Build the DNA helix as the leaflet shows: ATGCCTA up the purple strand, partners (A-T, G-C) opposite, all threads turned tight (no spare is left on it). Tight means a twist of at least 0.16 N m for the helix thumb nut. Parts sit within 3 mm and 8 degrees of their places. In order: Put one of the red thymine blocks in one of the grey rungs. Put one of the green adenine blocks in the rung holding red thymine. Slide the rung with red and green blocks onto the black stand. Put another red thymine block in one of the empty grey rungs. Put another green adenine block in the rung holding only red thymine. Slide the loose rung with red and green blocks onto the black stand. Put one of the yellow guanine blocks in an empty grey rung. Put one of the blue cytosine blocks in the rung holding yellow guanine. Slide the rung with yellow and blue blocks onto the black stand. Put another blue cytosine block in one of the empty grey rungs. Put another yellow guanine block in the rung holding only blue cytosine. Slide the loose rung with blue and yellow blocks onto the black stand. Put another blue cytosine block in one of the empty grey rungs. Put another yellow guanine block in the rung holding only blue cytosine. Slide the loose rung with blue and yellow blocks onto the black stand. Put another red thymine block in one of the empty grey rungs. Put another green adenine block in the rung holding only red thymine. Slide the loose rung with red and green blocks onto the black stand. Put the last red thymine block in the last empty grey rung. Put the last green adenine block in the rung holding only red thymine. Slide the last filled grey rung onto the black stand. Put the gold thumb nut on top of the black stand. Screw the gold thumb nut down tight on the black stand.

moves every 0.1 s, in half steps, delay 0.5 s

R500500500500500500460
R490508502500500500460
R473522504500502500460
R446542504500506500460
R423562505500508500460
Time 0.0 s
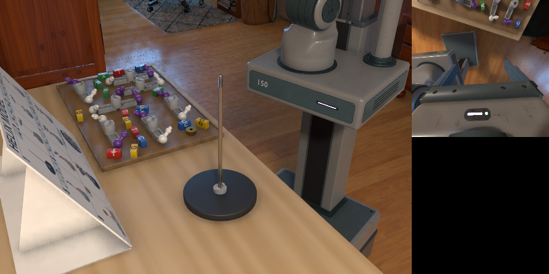C532 R496579571500600501425499566110e578488562

R410572509500510500488
R406574512501512503500
R406574512501512503500
R406574512499512502500
R406576512499512502500
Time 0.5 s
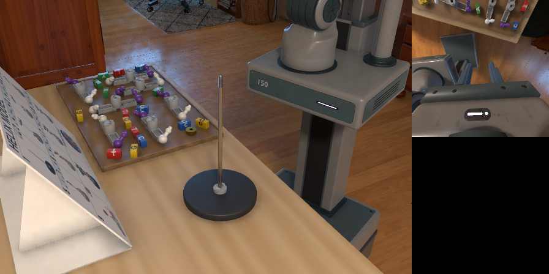C532 R488586572500600501427500568028e568487555

R407576510499512502500
R408574508499512502500
R408576508499512502500
R410576509501510503500
R414574509501508503500
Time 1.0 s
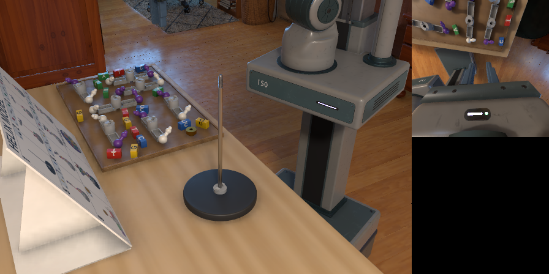C532 R463606575501600501434500575026e528497533

R429562506499506502500
R451544504499504502500
R474524502
R490508502
hold
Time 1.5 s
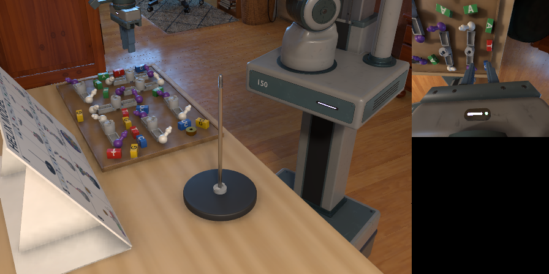C532 R439627578500600501442500581026e501517533

hold
hold
R502504501500502500500
R504508502500504500500
R505518503500504500500
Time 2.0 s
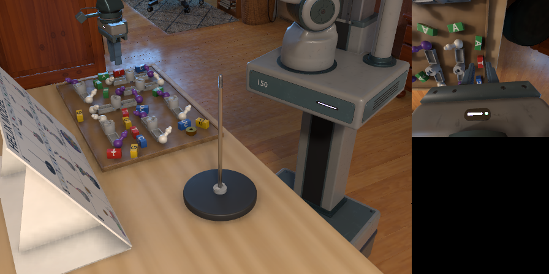C532 R430635579500600500444500583026e492528536

R504526502
R502530501
R500528500
R500520500
R499512502
R499506502
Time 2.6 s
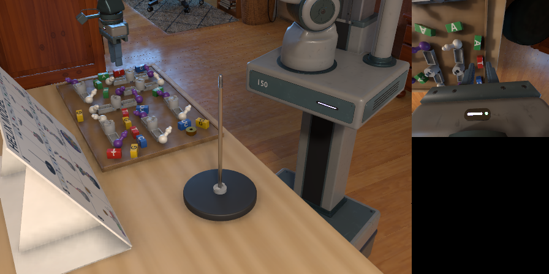C532 R431637579500600500446499584026e491529536

R500502500
hold
R501498498500500500474
hold
R500500500
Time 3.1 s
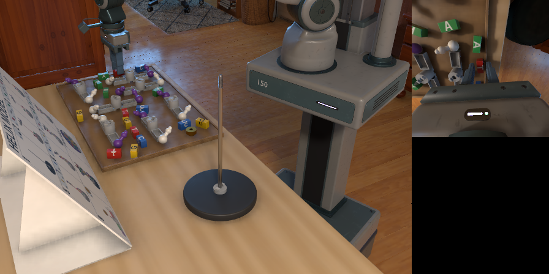C532 R431643579500600500446499584026e489532537

hold
hold
hold
R500484500
R500466496500502500500
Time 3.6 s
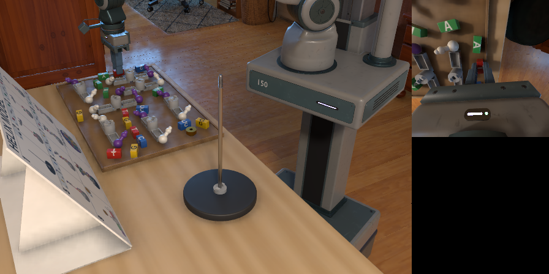C532 R431644579500600500446499584014e489532537

R503444486500508500500
R508438472500514500500e527468469
R512456450500516500500
R514486435498516499500
R512506447499512497500
R506510467500508500500
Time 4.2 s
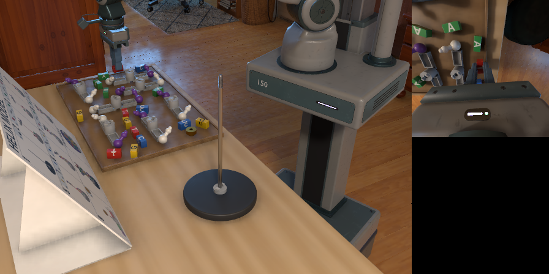C532 R431639579500600500447499585014e490530536

R504508484
hold
hold
hold
hold
